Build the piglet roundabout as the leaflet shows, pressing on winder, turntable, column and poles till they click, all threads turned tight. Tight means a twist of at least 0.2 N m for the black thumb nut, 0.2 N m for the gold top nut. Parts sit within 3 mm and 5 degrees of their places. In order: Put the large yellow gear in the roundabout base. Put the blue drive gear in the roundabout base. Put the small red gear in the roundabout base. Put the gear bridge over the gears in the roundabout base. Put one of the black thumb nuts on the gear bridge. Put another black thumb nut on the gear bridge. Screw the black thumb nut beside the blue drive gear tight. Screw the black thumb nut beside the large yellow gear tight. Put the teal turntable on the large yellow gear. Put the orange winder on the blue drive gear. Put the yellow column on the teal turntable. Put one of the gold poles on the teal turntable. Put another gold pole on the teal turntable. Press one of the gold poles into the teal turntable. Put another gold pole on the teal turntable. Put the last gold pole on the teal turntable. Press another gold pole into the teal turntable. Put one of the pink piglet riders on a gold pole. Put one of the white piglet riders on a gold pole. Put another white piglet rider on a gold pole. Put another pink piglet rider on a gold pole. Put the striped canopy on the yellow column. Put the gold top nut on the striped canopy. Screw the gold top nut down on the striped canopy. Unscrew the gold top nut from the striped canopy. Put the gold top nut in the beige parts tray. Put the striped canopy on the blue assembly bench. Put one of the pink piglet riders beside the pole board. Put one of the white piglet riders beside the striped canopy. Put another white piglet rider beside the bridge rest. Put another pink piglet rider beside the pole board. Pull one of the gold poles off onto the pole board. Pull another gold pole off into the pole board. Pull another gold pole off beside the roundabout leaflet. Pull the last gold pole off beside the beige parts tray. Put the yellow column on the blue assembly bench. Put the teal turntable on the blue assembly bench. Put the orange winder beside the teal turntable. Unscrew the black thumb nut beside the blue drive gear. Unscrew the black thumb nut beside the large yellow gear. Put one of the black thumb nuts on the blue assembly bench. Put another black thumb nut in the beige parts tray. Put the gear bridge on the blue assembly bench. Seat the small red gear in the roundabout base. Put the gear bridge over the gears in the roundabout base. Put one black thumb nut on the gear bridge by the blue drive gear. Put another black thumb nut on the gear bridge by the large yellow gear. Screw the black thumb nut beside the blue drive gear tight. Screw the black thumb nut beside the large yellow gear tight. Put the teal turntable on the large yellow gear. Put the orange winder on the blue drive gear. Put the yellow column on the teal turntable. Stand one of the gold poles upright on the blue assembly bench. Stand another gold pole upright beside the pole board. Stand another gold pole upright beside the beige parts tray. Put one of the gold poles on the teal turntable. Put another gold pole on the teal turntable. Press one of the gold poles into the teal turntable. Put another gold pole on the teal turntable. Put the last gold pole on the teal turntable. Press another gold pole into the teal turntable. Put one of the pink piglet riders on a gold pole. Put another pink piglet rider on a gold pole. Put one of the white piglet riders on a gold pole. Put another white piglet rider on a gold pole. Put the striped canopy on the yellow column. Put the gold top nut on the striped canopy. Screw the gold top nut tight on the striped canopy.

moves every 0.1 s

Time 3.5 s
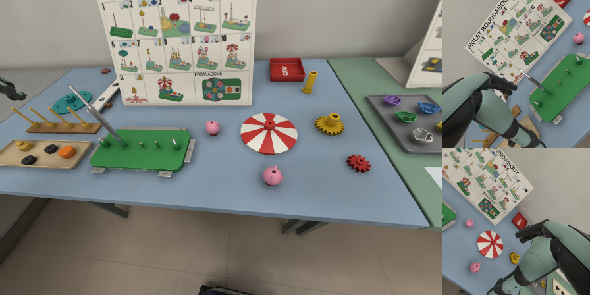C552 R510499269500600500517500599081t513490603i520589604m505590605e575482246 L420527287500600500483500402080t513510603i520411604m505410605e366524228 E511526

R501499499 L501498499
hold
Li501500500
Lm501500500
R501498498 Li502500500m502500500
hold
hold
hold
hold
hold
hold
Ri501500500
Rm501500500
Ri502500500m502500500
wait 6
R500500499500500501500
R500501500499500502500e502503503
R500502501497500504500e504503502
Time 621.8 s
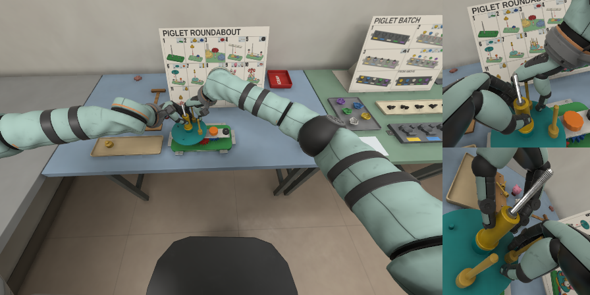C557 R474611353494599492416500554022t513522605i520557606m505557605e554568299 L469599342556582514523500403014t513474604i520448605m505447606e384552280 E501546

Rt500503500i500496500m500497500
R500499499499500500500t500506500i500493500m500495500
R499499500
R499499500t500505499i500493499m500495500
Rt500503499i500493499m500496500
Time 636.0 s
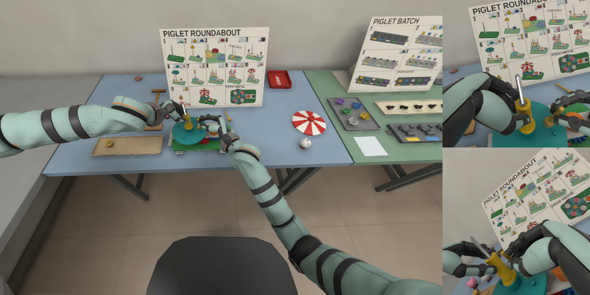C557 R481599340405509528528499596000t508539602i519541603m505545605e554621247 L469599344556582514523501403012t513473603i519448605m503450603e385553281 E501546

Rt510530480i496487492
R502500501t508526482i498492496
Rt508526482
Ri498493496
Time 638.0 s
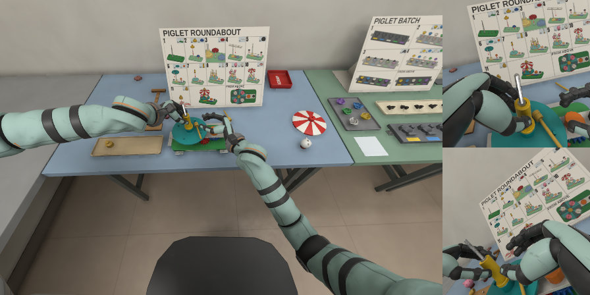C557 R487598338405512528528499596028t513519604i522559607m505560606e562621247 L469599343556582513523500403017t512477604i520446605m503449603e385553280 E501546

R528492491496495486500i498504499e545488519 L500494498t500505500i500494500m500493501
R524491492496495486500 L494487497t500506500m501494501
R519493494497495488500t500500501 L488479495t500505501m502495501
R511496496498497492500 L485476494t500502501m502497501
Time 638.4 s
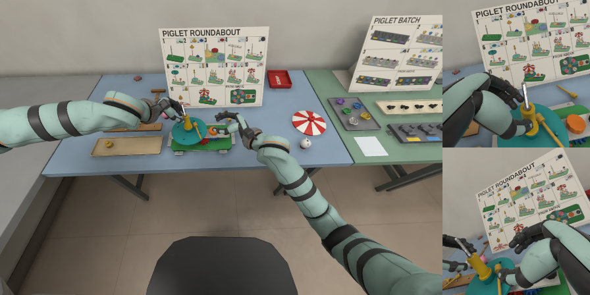C557 R497596335407532520521500598035t513515604i520563606m506563606e578616253 L466594342556582513523500403028t512482604i519441605m504442604e382549278 E501546

R504497498 L486477495
L491486497i500499500m501498501
hold
hold
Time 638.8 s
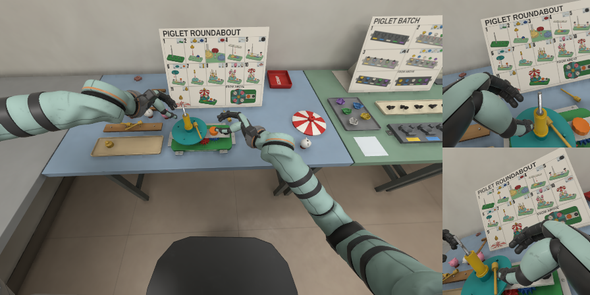C557 R498596334408534519520500598034t513516605i520563606m506563606e579615255 L462589341556582513523500403030t512482605i520440605m505440605e380544274 E501546

hold
L501498499
hold
R500498498
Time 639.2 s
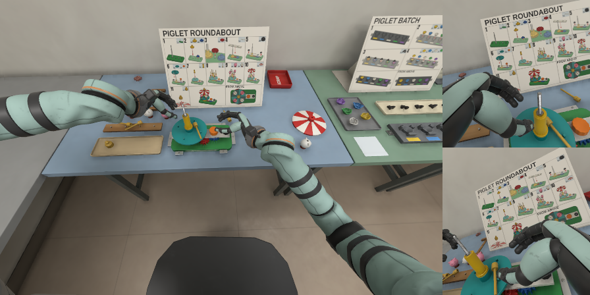C557 R498596334408534519520500598034t513516605i520563606m506563606e579615255 L462589341556582513523500403030t512482605i520439605m505439605e379544274 E501546

hold
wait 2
Lt500503500i500496501m500503498
Lt500511501i498486502m499514489
Lt500521500i496478500m499522474
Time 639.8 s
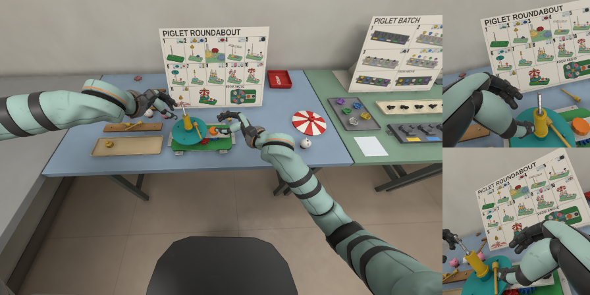C557 R498596334408534519520500598034t513516605i520563606m506563606e579615255 L462589341556582513523500403036t512488605i519431607m505448599e379544274 E501546

Lt501524499i494477498m500520466
Lt501519498m501511472
hold
Lm500501494
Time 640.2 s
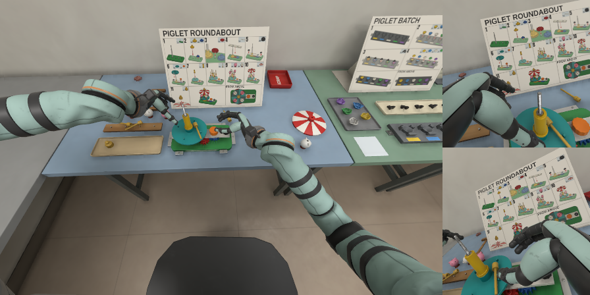C557 R498596334408534519520500598034t513516605i520563606m506563606e579615255 L462589341556582513523500403059t513510603i514412604m505464566e379544274 E501546

Lm500500496
R503499499 L501499498501501501500t499494501i499503501m500499496
R518499498 L502500495501505504500t499488501i499508501
R535498498 L503500492500509508500t500485501i500512501
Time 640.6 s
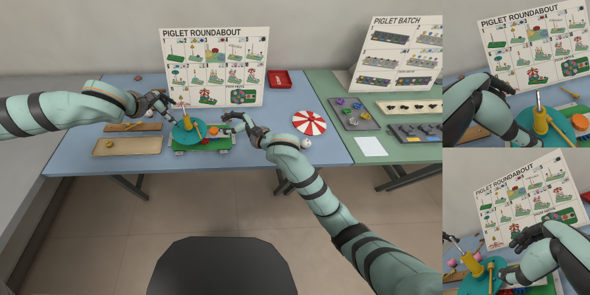C557 R504596334408534519520500598034t513516605i520563606m506563606e582615253 L463589340553584511518501402049t512502605i513418606m505463562e380544274 E501546

R546498498 L504500489501511511500t500488500i500512500
R551499498 L504501488501512512500t500489500i500511500
R548498498 L504501488501513512500t500487500i500511500
R540498499 L503501488501514512500t500487500i500512500
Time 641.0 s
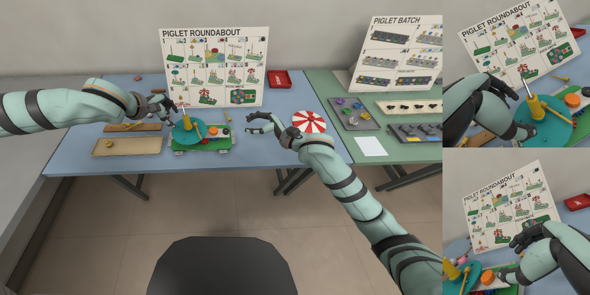C557 R524596333408534519520500598034t513516605i520563606m506563606e600608248 L463590335538592504499505400027t512488605i513432606m505463562e380541275 E501546

R523499499 L503502488501514512500t500489500i500511500
R507499499 L503502488501513512500t500491500i500512500
L504502489502513512500t500500499i500504499
L505502490502513512500t501487497i502515496m500500499e507494508
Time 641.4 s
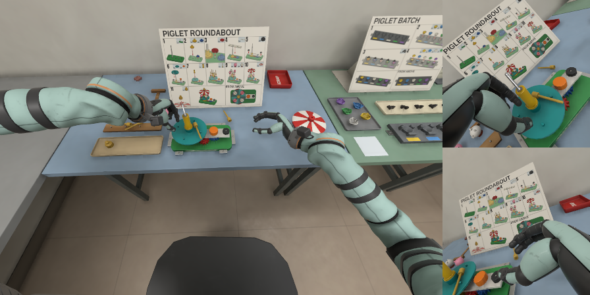C557 R528596333408534519520500598034t513516605i520563606m506563606e606604246 L464592330521598501477505403013t513479604i513443605m505463562e381540277 E501546

L506502491503513511500t500497500i500503500m500500501
L506502493504513511500m500500501
R500498499 L507502495504513511500t500497500i500502500m500500501
L508503496505514511500t502481493i503519492m500500497
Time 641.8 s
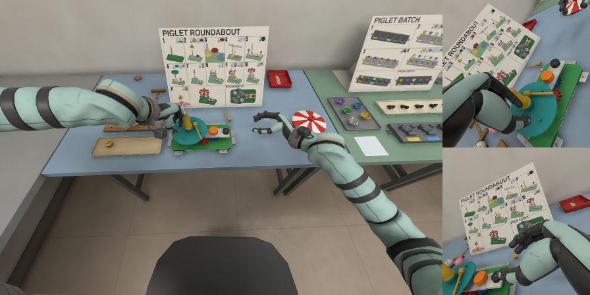C557 R528595333408534519520500598034t513516605i520563606m506563606e606604246 L467594328504600504457506410004t513473604i514449604m505463563e384538280 E501546

L508503497506514511500t500501500i499499500m500500499
L509503498506513510500m500500501
L509503500507513509500t499509503m500500502
L509503502508513509500m500500501
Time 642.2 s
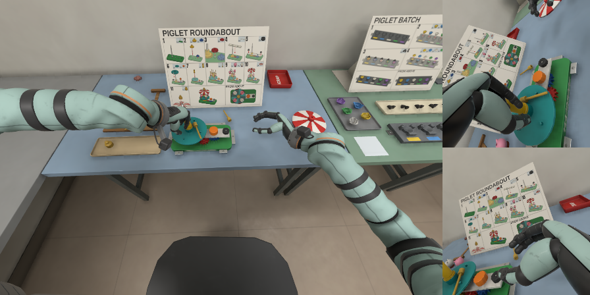C557 R528595333408534519520500598034t513516605i520563606m506563606e606604246 L470596328491598515438506422006t513475604i513448605m505463563e388539284 E501546

L510503503508513509500
L510503503508513509500
L510504504509513508500
L510504504509513508500
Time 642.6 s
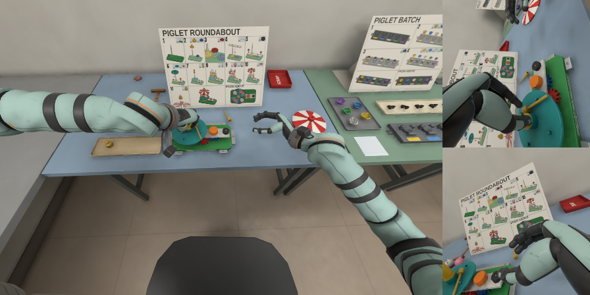C557 R528595333408534519520500598034t513516605i520563606m506563606e606604246 L474598331483594531423506437008t512475605i513447605m505463563e392542288 E501546

L510504504509513509500
L511503504509513508500
L510503504509513508500
L509505504508513508500
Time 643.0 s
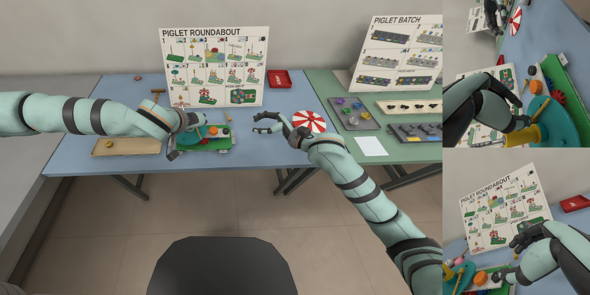C557 R528595333408534519520500598034t513516605i520563606m506563606e606604246 L479600334478586547411503454008t512475605i513447605m505463563e396544291 E501546

L506508506506510506500
L502509507504507504500
L500506504503503502500
hold
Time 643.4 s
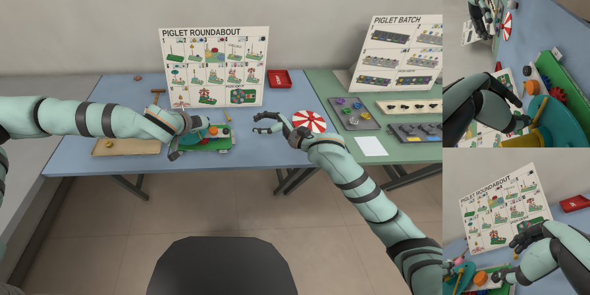C557 R528595333408534519520500598034t513516605i520563606m506563606e606604245 L480603336478582553408500462008t512475605i513447605m505463563e397547292 E501546

L500498499500500500500
hold
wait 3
L499498499
hold
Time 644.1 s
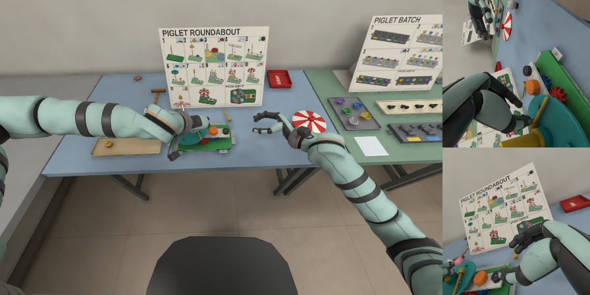C557 R528595333408534519520500598034t513516605i520563606m506563606e606604246 L480603336478582553408500462008t512475605i513447605m505463563e397547292 E501546

L499498499
hold
hold
L500506502
L499512504
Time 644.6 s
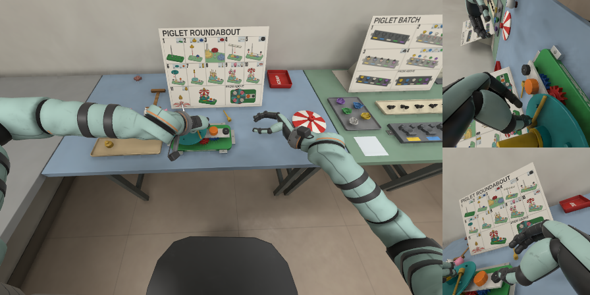C557 R528595333408534519520500598034t513516605i520563606m506563606e606604246 L480605337478582553408500462008t512475605i513447605m505463563e397548292 E501546

L497514506e502507501
L496513508
L497510506
L497507504
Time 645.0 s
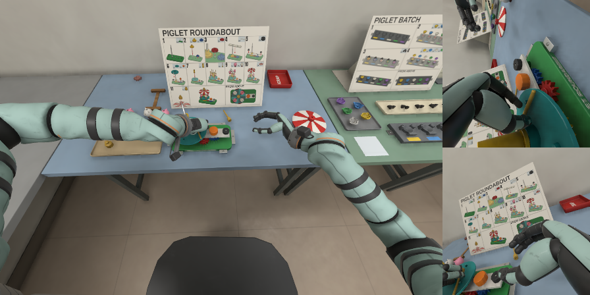C557 R528595333408534519520500598034t513516605i520563606m506563606e606604245 L478611340478582553408500462008t512475605i513447605m505463563e398551292 E501546

hold
hold
L500499499
hold
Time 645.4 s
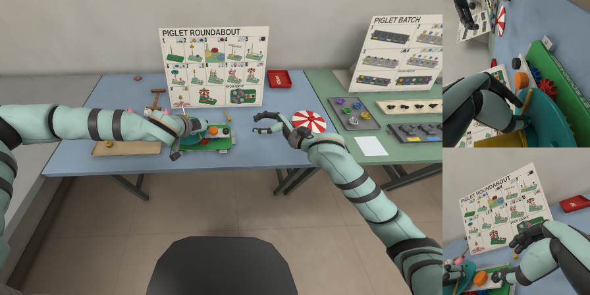C557 R528595333408534519520500598034t513516605i520563606m506563606e606604246 L478611341478582553408500462007t512475605i513447605m505463563e398551292 E501546

hold
Lt500496499i500502500
Lt500494500i500504501
hold
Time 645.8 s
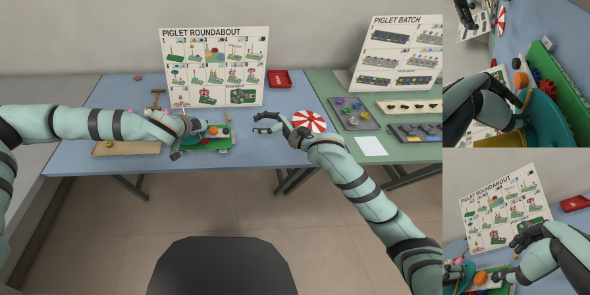C557 R528595333408534519520500598034t513516605i520563606m506563606e606604246 L478611341478582553408500462003t512472605i513449606m505463563e398551292 E501546

Lt501495500i501505500
Lt500495500i501508499
Lt500495500i501508499
Li501506499
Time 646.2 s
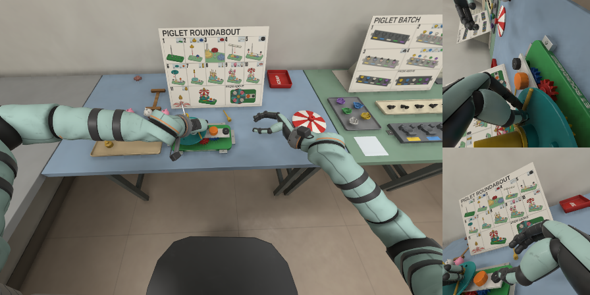C557 R528595333408534519520500598034t513516605i520563606m506563606e606604246 L478611341478582553408500462000t512468605i513453606m505463563e398551292 E501546

L499496499t501496498i501506498m500500499
L500492499t502491496i502509496m500500497
L500487499t501491496i501508497
L500483498t501494498i501504498m500500497
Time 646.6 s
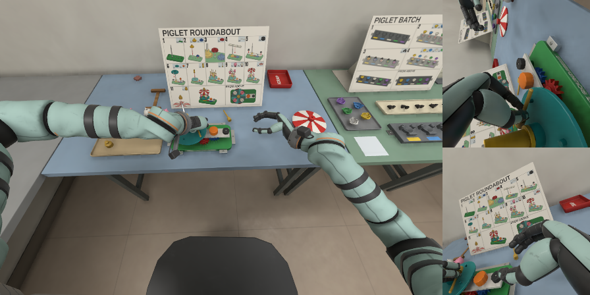C557 R528595333408534519520500598034t513516605i520563606m506563606e606604245 L478608341478582553408500462000t513467604i514454606m505463560e398549292 E501546

L501482496m500500497
L501483496
L501488498m500500498
hold
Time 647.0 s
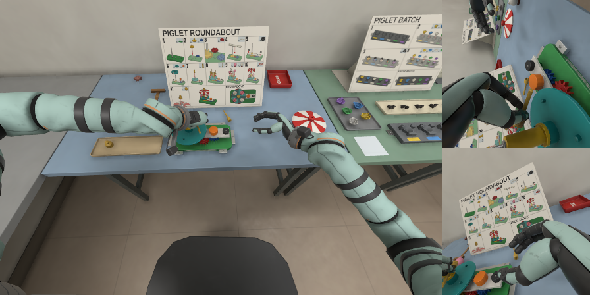C557 R528595333408534519520500598034t513516605i520563606m506563606e606604246 L479602340478582553408500462000t513467604i514453605m505463557e397545292 E501546

hold
hold
L500484499
L500469499
L499460499
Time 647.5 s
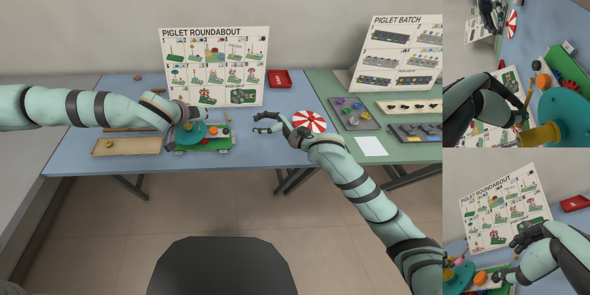C557 R528595333408534519520500598034t513516605i520563606m506563606e606604245 L479596340478582553408500462000t513467604i514453605m505463557e397541291 E501546

L498457499498499499500e499469495
L493457499494497497500i501506498m500500499e496468491
L489458500489495495500i500505499e493471488
L486463500486493493500t501494498i500506498e492475487
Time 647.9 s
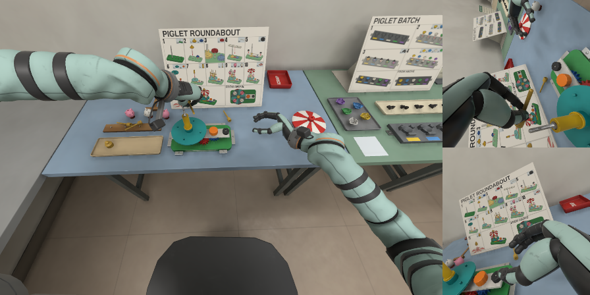C557 R528596333408534519520500598034t513516605i520563606m506563606e606604246 L476578340480587545409500458000t513467604i514453606m505463556e394528288 E501546

L485468500485492492500t501493498i501508498m500500499
L485474500485493491500t501492497i501509497m500499498
L484479500486493491500t501491497
L483486500486493491500t501492497m500499498
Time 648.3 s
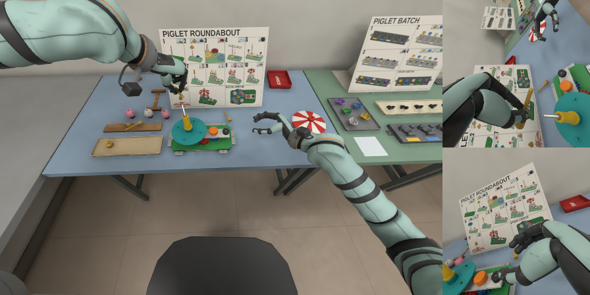C557 R528596334408534519520500598034t513516605i520563606m506563606e606604246 L469567340488597522415501448000t513467604i513454606m505462554e391522282 E501546

L482493499486493490500t501496498i501505498m500500499
L481502499487493490500m500501501
L481510500487493489500t501495499
L481517500488494488500i501504499
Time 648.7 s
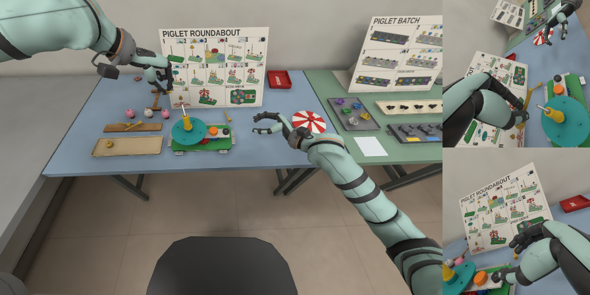C557 R528596334408534519520500598034t513516605i520563606m506563606e606604246 L462568339503600501421503439000t513468604i514454605m505463555e386524278 E501546

L480522499488494488500
L480524499488493488500
L481526498489493488500
L480526498489494487500
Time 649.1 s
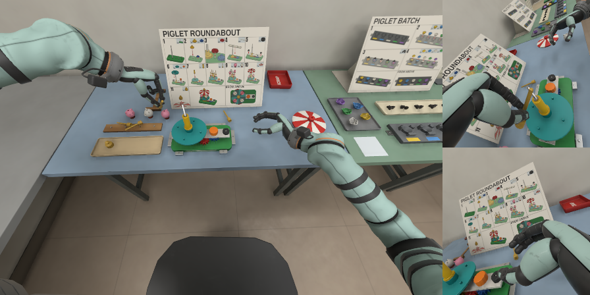C557 R528596333408534519520500598034t513516605i520563606m506563606e606604246 L454579339522596484428505430000t513467604i514453606m505463555e380532274 E501546

L481526499489494487500
L480527499489493488500
L481526498489493488500
L481526498489494488500
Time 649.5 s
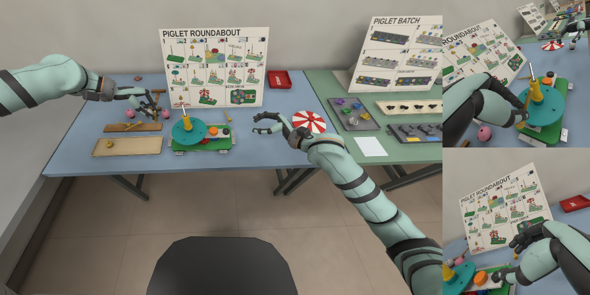C557 R528596333408534519520500598034t513516605i520563606m506563606e606604246 L446591338542586472437505423000t513467605i514453606m505463555e377541270 E501546

L481527498489494487500e497531497
L481527498488494487500e498536496
L481527498488494488500i501506498m500500501e500538496
L482527499489493488500i500506498e502541495
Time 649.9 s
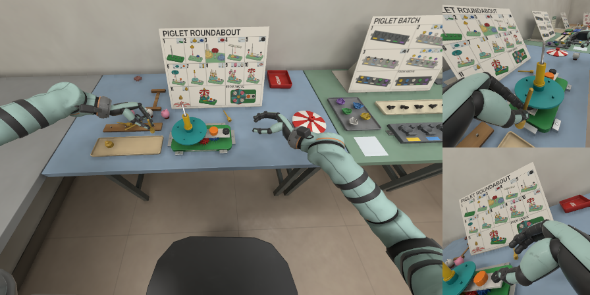C557 R528596333408534519520500598034t513516605i520563606m506563606e606604246 L438603337560570462445502417000t513467605i514453606m505463555e376555268 E501546

L483526498490493488500e505545493
L486525497492495491500t501494498e507539494
L491523497494497494500t501493497i501507497m500500499e509529499
R501499499 L497514499t501494498i501506498e507516502
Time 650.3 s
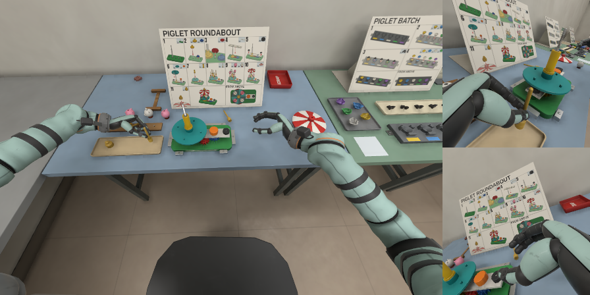C557 R528596333408534519520500598034t513516605i520563606m506563606e606604246 L432614337573555459452499412000t513467604i513453606m505463556e378571265 E501546

Lt501493498i501507498
Lt501494498i501506498m500500499
Lt501496498i501505498
Lm500500501
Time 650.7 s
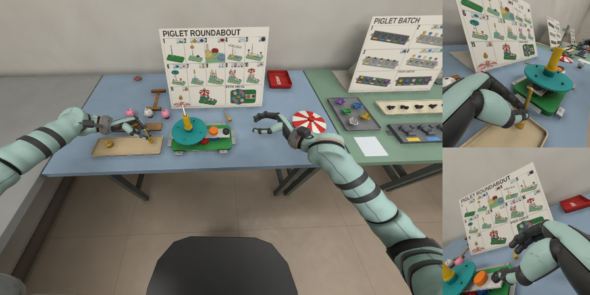C557 R528596333408534519520500598034t513516605i520563606m506563606e606604246 L431615337573555459452498412000t513467604i514454606m506463555e379572266 E501546

hold
L501498499t500495499
hold
hold
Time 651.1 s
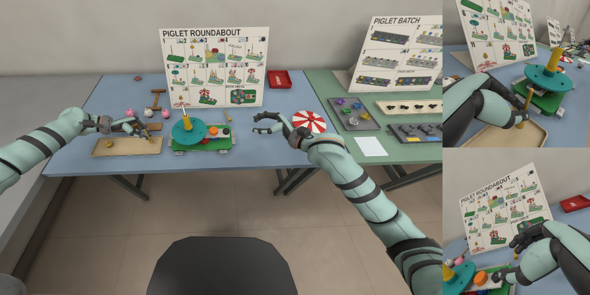C557 R528596333408534519520500598034t513516605i520563606m506563606e606604246 L432615337573555459452498412000t513468604i514454605m506463556e379572266 E501546

hold
L501503498500500499500
L500508498500500498500
L500508499501500498500e506514500
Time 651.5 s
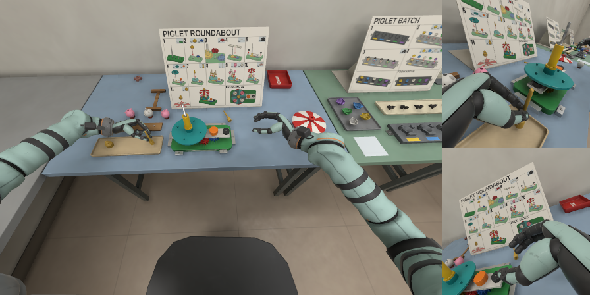C557 R528596333408534519520500598034t513516605i520563606m506563606e606604246 L431618337574553459452499412000t513468604i514454605m506463556e379574266 E501546

L500505499e505513500
L500503499500500499500e504509500
L500502499e504507501
L501501499
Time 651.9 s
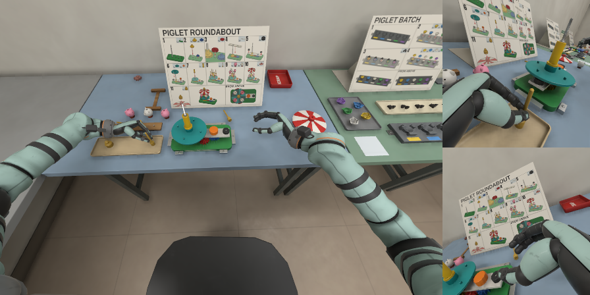C557 R528595333408534519520500598034t513516605i520563606m506563606e606604246 L431619337575552459452500412000t513468604i514454605m506463556e381578265 E501546

hold
hold
hold
Lt500497499i500502499
Lt500501500i500501500
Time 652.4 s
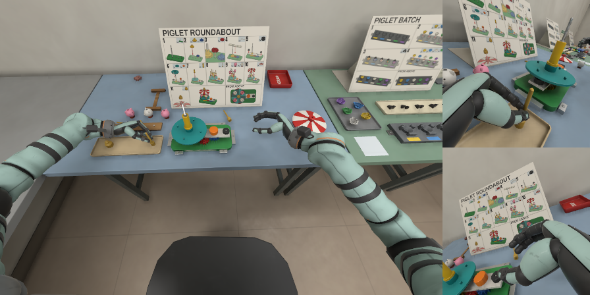C557 R528595333408534519520500598034t513516605i520563606m506563606e606604246 L431620337575552459452500412000t513468604i514453605m506463556e381578265 E501546

Li500499500e503504500
Lt500502500i500498500
Lt500502500i500498500
Lt500503500i500497500
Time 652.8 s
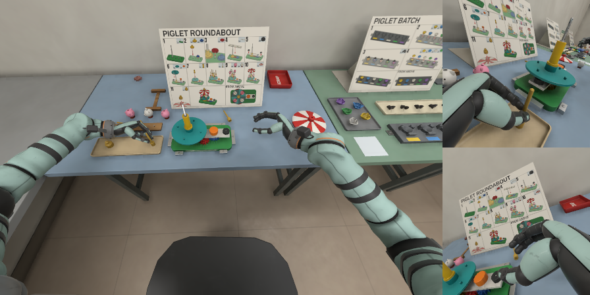C557 R528596333408534519520500598034t513516605i520563606m506563606e606604246 L431620337575552459452500412000t513470605i514451605m506463556e381579265 E501546

Lt500508500i499492500m500500502
Lm500500504
Lt500506500m500500504
Lm500500504
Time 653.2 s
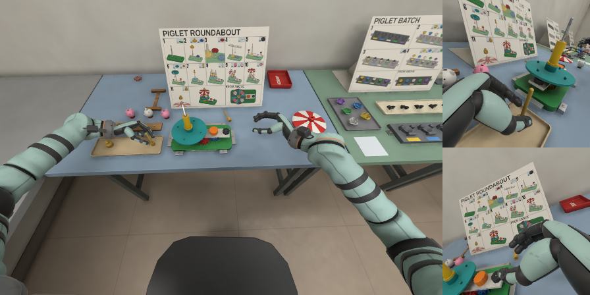C557 R528596333408534519520500598034t513516605i520563606m506563606e606604246 L431620337575552459452500412011t513477605i513444605m506463560e381579265 E501546

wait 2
Lm500500501
hold
Le503505500
L501497499
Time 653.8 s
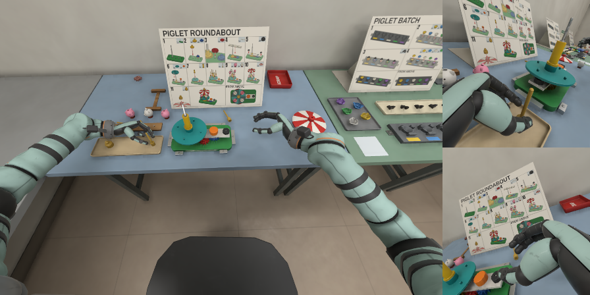C557 R528596333408534519520500598034t513516605i520563606m506563606e606604246 L431620337575552459452500412012t513478605i513443605m506463562e382580265 E501546

L496494501e503505501
L488489505e505503504
L484485507501499502500e503499504
L485481507502497505500e498495501
